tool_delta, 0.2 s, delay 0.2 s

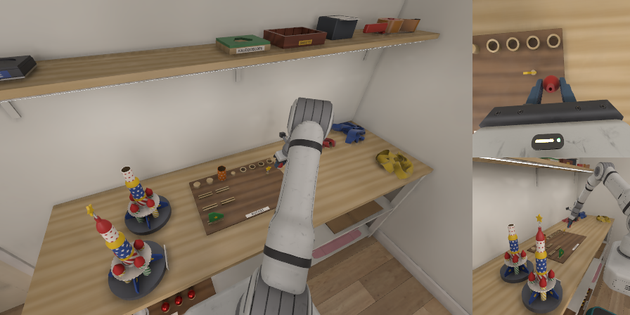R 229 712 757, -14 94 31, 91 0 42, 33. Camera 1586, 0 66 75, 100 0 0

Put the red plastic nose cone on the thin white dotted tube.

R521426453500500500495
